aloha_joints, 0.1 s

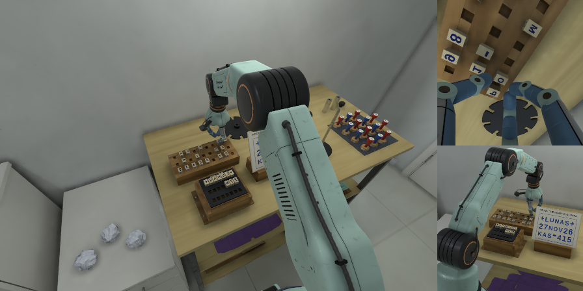R joints 7 46 67 1 54 -8, 631 -76 96, 8 -1 -100, 100 0 8, 18, tips 0 -36 147, 7 3 146, -7 4 146. Torso joints 275. Base. Camera 46 177 705, 63 -28 -73, -41 -91 0
[0.118, 0.800, 1.174, 0.024, 0.946, -0.134, 0.13, 0.000, -0.036, 0.147, 0.007, 0.003, 0.146, -0.007, 0.004, 0.146, 0.275, 0.000, 0.000, 0.000]

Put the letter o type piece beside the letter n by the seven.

[0.119, 0.825, 1.176, 0.026, 0.911, -0.137, 0.11, 0.000, -0.035, 0.146, 0.005, 0.003, 0.145, -0.006, 0.004, 0.145, 0.275, 0.000, 0.000, 0.000]
